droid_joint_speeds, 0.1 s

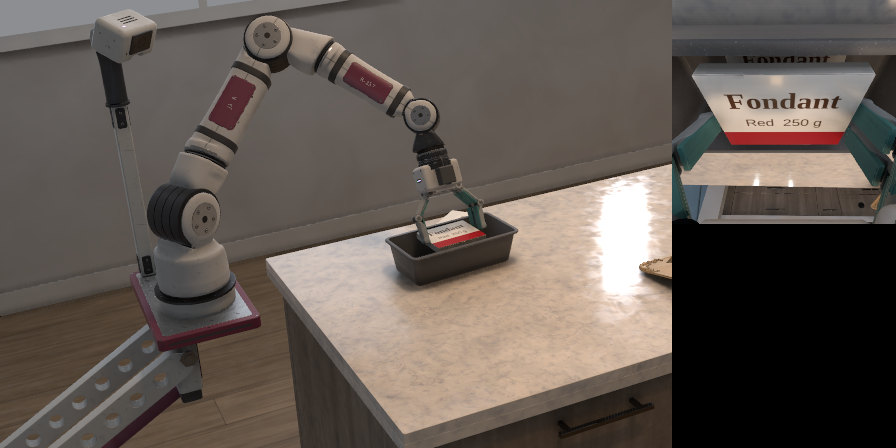R joints -31 40 -58 104 14 43 60, 790 -194 72, 2 -43 -90, 100 5 0, 110. Torso joints 378. Camera 16 -1732 834, 30 87 -39, 93 -36 -8

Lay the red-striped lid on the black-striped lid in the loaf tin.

[-0.01, 0.22, 0.00, 0.10, 0.30, -0.19, -0.16, 0.10, -0.003]
